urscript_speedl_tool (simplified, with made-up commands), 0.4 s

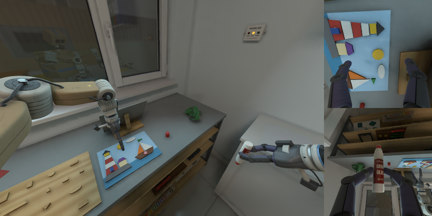R 312 351 256, -34 71 62, -88 0 -48, 19, tips 0 -17 146, 0 18 146. L -248 474 429, 0 100 0, -59 0 81, 126, tips 0 74 146, 0 -73 147. Base. Head 14 31. Camera 543, 0 53 85, 100 0 0

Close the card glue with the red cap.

right: speedl(in_tool([-0.001, 0.000, 0.001, 0.00, 0.00, 0.00]), a=5)
right: rq_move(248)
right: set_thumb([0.000, 0.000, 0.000])
right: set_index([0.000, 0.000, 0.000])
left: speedl(in_tool([-0.041, -0.021, 0.002, -0.07, -0.10, 0.44]), a=5)
left: rq_move(42)
left: set_thumb([0.000, -0.034, 0.001])
left: set_index([0.000, 0.035, 0.002])
set_base([0.000, 0.000, 0.000])
set_head([0.00, 0.00])
